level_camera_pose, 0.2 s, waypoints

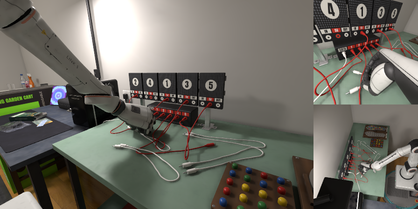R -88 314 672, -4 86 50, 100 0 8, 0, tips 25 56 151, 27 77 152, 9 61 101, -14 57 90, -30 56 80. Base. Camera 1097, -2 28 96, 100 6 0
R478578418496586550600500508000t500500500i500500500m500500500r500500500l500500500 B500500500

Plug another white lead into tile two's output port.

R477575416495587549599499512001t499492504i498508504m500500503r500500503l500499502
